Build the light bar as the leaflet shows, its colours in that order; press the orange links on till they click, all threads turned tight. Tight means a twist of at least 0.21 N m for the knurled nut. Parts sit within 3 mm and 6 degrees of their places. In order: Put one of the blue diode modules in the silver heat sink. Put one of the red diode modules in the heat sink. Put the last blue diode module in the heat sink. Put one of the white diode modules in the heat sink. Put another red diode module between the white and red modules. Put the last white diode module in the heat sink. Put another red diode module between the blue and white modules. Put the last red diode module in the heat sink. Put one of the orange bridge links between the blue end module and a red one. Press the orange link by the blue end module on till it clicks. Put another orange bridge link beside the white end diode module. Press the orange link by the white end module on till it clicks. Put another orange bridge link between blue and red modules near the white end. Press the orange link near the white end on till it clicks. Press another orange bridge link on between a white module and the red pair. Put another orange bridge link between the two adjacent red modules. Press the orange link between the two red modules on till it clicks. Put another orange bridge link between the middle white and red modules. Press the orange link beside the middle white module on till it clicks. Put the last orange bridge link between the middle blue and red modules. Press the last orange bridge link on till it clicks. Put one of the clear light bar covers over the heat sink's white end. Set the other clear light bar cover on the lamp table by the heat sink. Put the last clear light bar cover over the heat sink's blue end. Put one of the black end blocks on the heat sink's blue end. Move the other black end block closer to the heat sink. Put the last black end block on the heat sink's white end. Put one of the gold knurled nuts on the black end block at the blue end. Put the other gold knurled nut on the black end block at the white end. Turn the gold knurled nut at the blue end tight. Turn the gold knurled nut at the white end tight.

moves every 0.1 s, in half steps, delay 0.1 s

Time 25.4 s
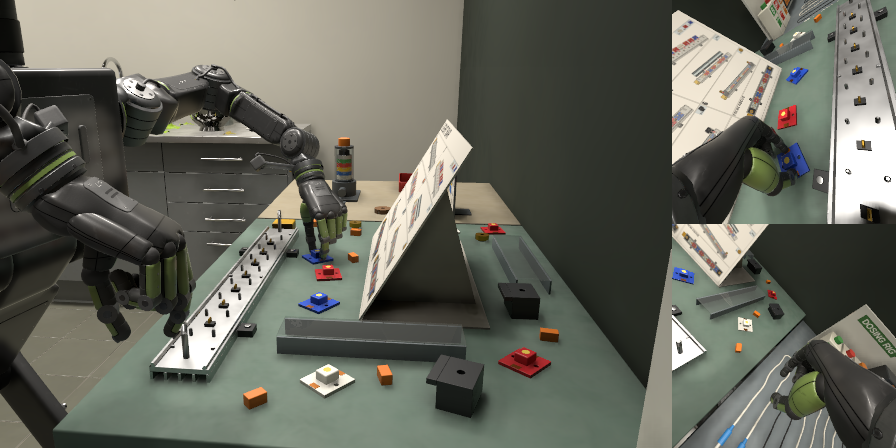C515 R457551359500600500599500514015t515526624i515568625m506544575r490540566l479539560e372520313 L491585508500600500449500586015t515475624i515432625m506456575r490460566l479461560e426508571

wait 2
L497496503t500498500i500502500
L496494502499502502500t500495500i500504500
L497494500i500504500
Lt500496500i500504500
Lt500496500i500505500
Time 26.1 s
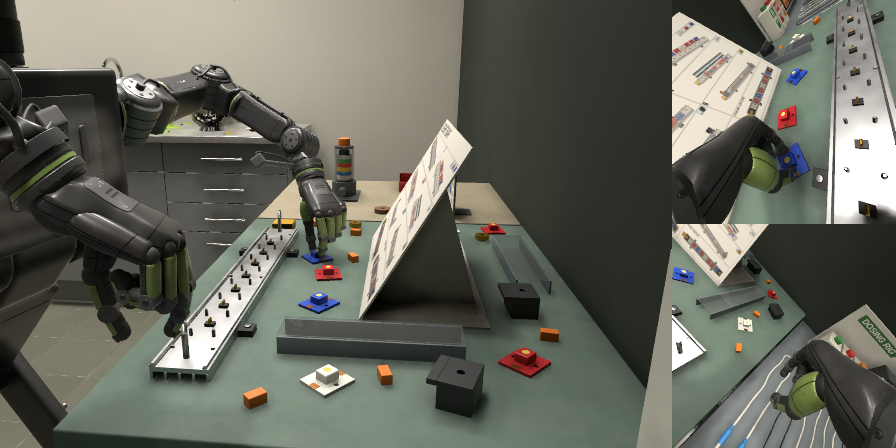C515 R457551359500600500599500514015t515526624i515568625m506544575r490540566l479539560e372520313 L490584508500600499450500587010t515471624i515435625m506456575r490460566l479461560e426508572

Lt501489497i502511497m500500498r500500499l500500499
Lt502477491i504522491m500500497r500500497l500500497
Lt504468486i506531485m500500497
Lm500500497r500500497l501500497
Lt504468486i505531485m500500497r500500497
L497496500m500500497r500500497l501499498
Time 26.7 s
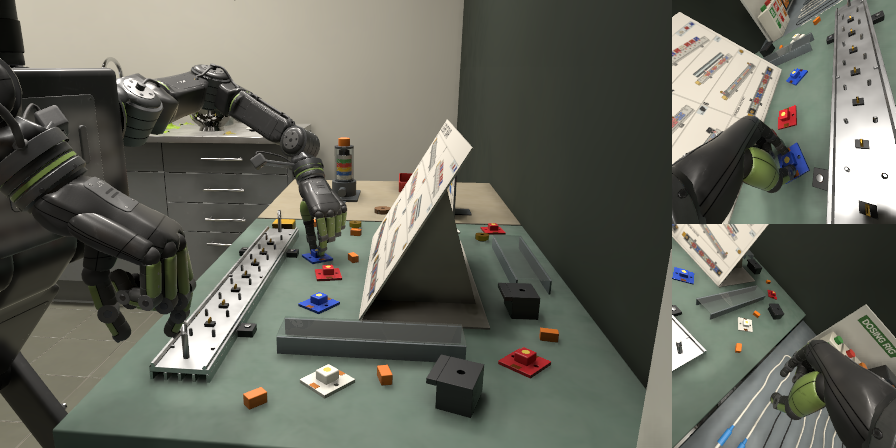C515 R457551359500600500599500514015t515526624i515568625m506544575r490540566l479539560e372520313 L491584508500600499450500586006t515468624i515438625m506456571r490460563l479461557e426508572

L497484500m500500497r500500497l500500498
L497470497501504498500
L485450492501516498500m500500497r500499497l500500498
L471436488502528501500
L452444476502538501500m500500497r500499498l500499498
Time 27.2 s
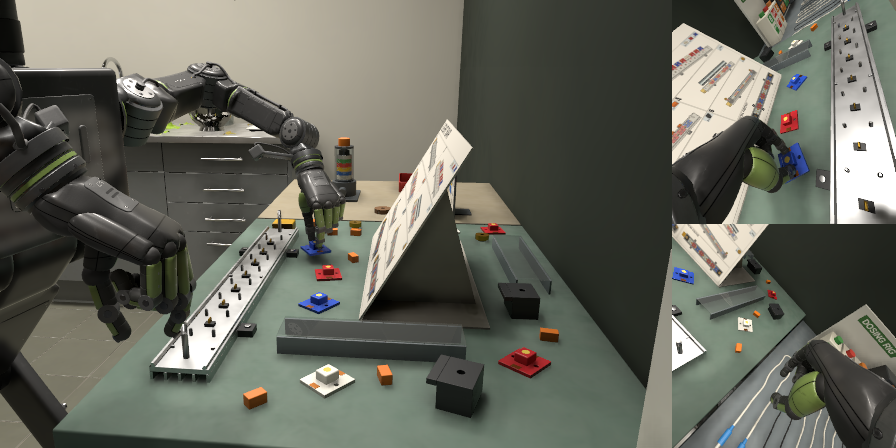C515 R457551359500600500599500514015t515526624i515568625m506544575r490540566l479539560e372520313 L490580508500600500452500588006t515468624i516438625m506456567r490460560l479460554e424506572

L434464466500546500500
L425482464500548500500m500499498r499499498l500499499
L424494463500546500500
L427506462499542502500
L434516466499536502500
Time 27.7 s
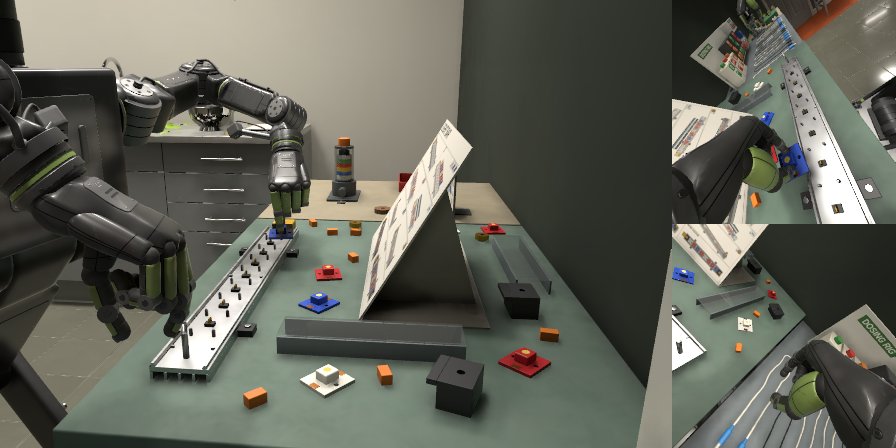C515 R457551359500600500599500514015t515526624i515568625m506544575r490540566l479539560e372520313 L472569499500600500494500600006t515468624i516438625m507455563r490458556l478459551e421506572

L457522479500522500500
L484524491500508500500
L497516497
hold
hold
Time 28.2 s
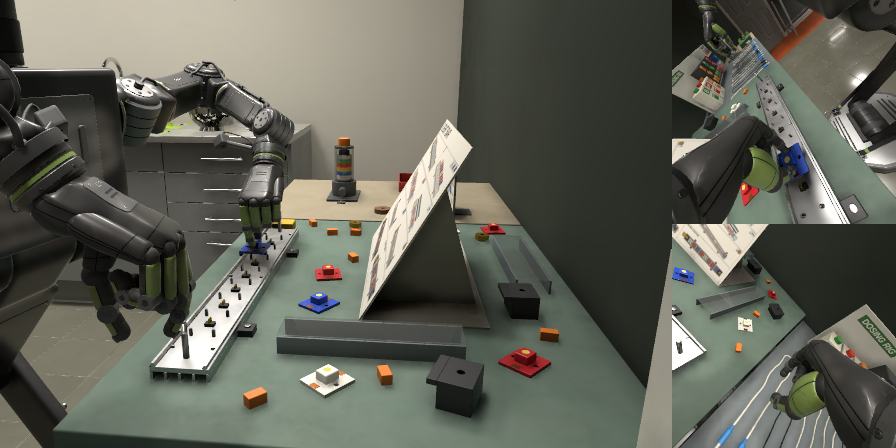C515 R457551359500600500599500514015t515526624i515568625m506544575r490540566l479539560e372520313 L462575494500600500512500599006t515468624i516438625m507455563r490458556l478459551e423507572

hold
L502500501500498500500
L506502502500494500500
L507504504500492500500
L506506502
L503508500
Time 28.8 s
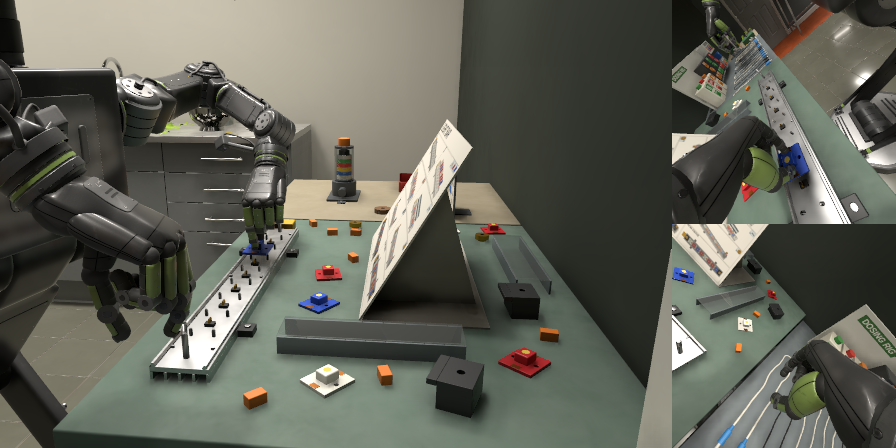C515 R457551359500600500599500514015t515526624i515568625m506544575r490540566l479539560e372520313 L464576494500600500508500600006t515468624i516438625m507455563r490458556l478459551e423506572

L498508499t505468486r500499500l500499499
L498508499
L498510499
L500510500
L500510500
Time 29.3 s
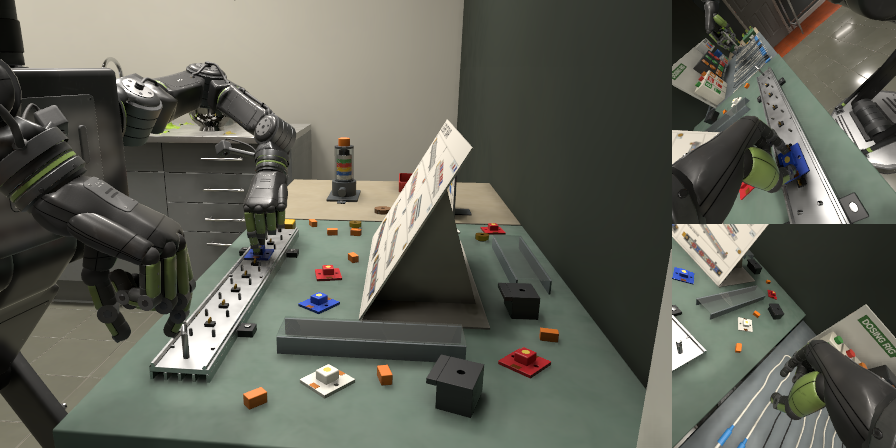C515 R457551359500600500599500514015t515526624i515568625m506544575r490540566l479539560e372520313 L464578494500600500508500600007t515468624i516438625m507455563r490457556l478458551e424507572

L498510499
L498510499
L498510499
L500498500
hold
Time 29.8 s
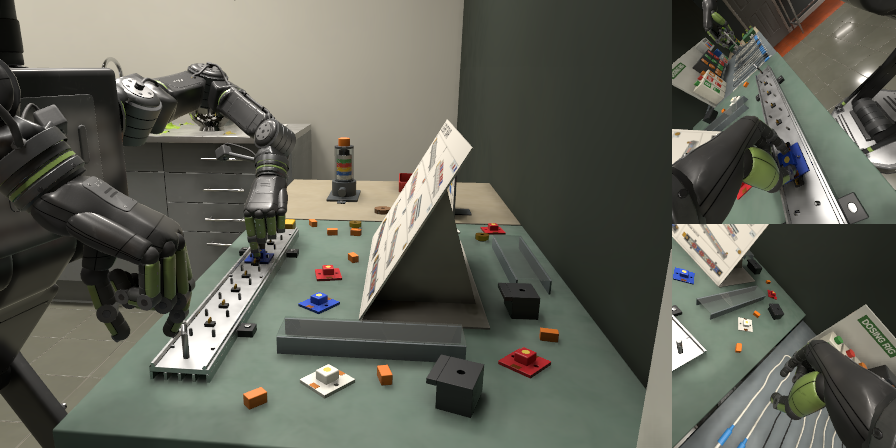C515 R457551359500600500599500514015t515526624i515568625m506544575r490540566l479539560e372520313 L464580495500600500508500600007t515468624i517438625m507455563r490457556l478458551e425507572

hold
L498500499
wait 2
Lt505471488i504528488
Lt502486496i501513496
Lt500501500i500499500
Lt500503500i500498500
L498492499t500504500i500496500
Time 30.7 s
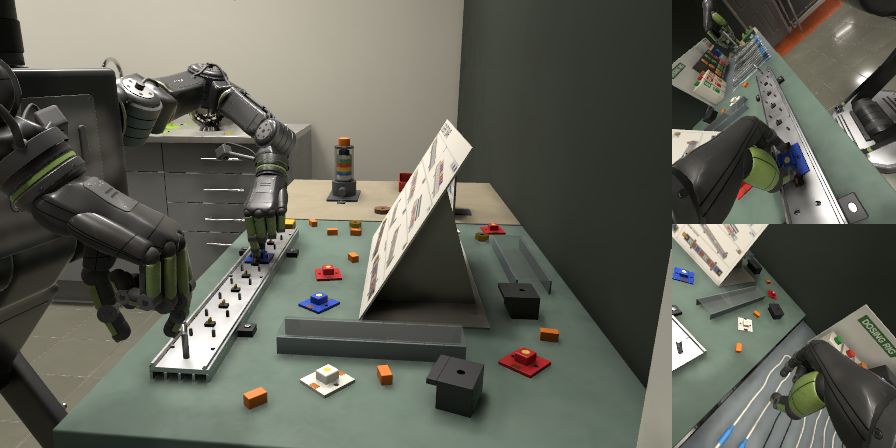C515 R457551359500600500599500514015t515526624i515568625m506544575r490540566l479539560e372520313 L464580495500600500508500600008t515470624i516437625m507455563r490457556l478458551e425507572

L500484500t500503500i500496500
L500474500i500498500
L507466498500498500500t500502500m500501504r500502502l500501501
L539466492500494500500i499499500m500500506r500501504l501502505
L577472485500488500500m500500506l500502504
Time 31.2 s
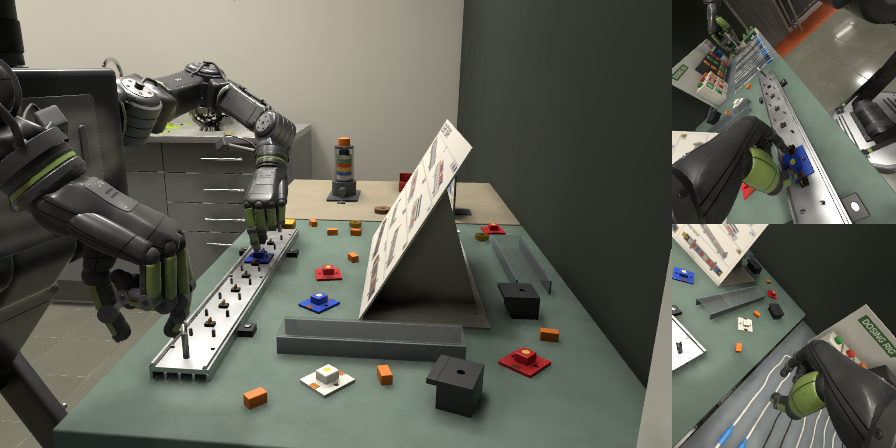C515 R457551359500600500599500514015t515526624i515568625m506544575r490540566l479539560e372520313 L464575494500600500507500600014t515474624i516433625m507455564r490458556l478458551e423506572

L602484480500482500500m500500503r500501506l501502506
L613496477500480500500m500500502
L608510477500482500500m500500502r500501505l501500504
L591520481500484500500r500500502l501500502
L553528488500490497500m500500502r500500502l500500501
